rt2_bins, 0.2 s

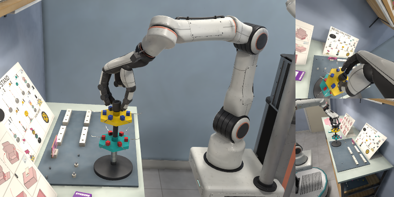R 531 142 279, 0 -1 -100, 80 -60 1, 38, tips 22 37 176, 34 98 178, 9 97 178, -14 58 89, -31 56 80. Base. Camera 543 1111 721, -11 -91 -40, -99 8 9

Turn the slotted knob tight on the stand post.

0 127 128 128 129 127 186 183 128 128 128 128 128 128 128 128 128 128 128 129 128 128 129 128 128 128
